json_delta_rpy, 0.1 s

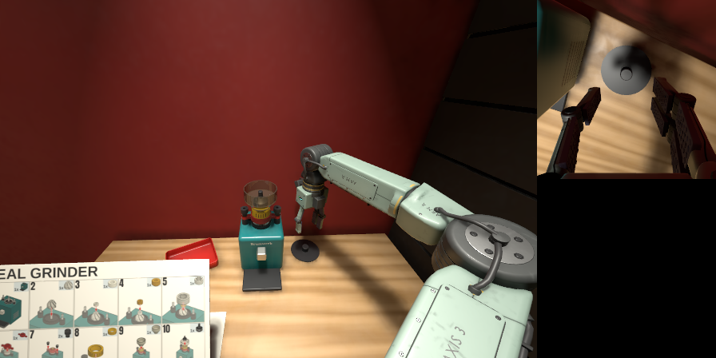R 767 69 128, 0 0 -100, 70 -72 0, 63. Base. Camera 242 30 578, 83 29 -47, 33 -94 0

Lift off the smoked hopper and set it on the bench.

{"arm": {"position": {"x": 0.0, "y": 0.0, "z": 26.0}, "rotation": {"roll": 0.0, "pitch": 0.2, "yaw": -2.8}, "grip": 0.61}}
